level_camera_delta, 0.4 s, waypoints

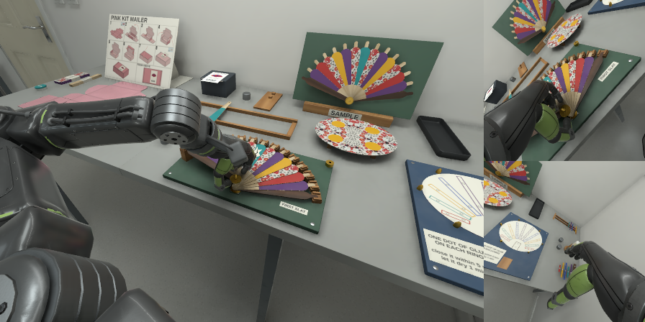R 557 88 34, 0 100 0, 58 0 82, 96, tips 15 -12 123, 21 106 124, 4 106 125, -13 107 122, -28 104 102. L -14 348 351, 0 100 0, -66 0 -75, 22, tips 16 -21 107, 17 -72 108, 6 -44 74, -10 -40 66, -21 -39 60. Base. Head 35 40. Camera 1251, 0 64 77, 100 0 0

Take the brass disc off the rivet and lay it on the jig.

R500500500 L500501500500500500493t501495500i501507500m500500499r500500499l500500500 B500500500
